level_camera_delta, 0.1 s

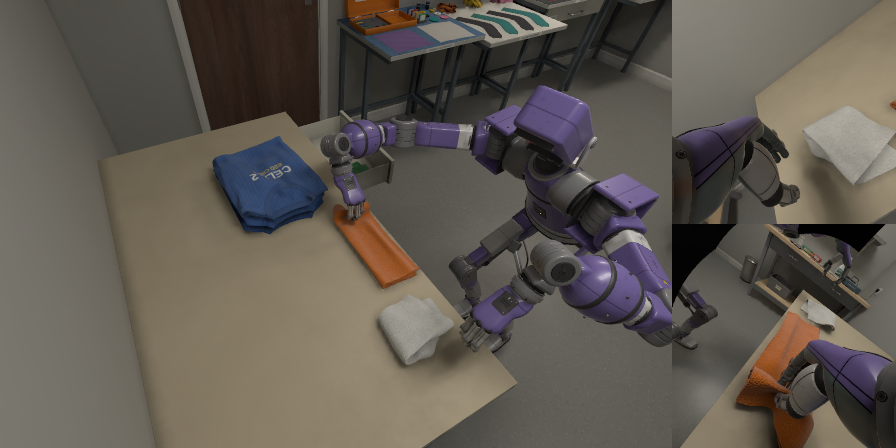R 69 865 869, -3 100 5, 48 6 -88, 6, tips 16 40 122, 21 61 125, 4 62 125, -13 57 122. L 322 764 405, 0 100 0, 88 0 48, 42, tips 15 -18 124, 21 -75 126, 4 -76 125, -13 -76 122. Base. Camera 1697, 1 73 69, 100 -2 0

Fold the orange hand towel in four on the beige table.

R500496498500500500494t501515494i500488496m500495498r500499500 L500500500500500500501t500500500i500500500m500500500r500500500 B500500500
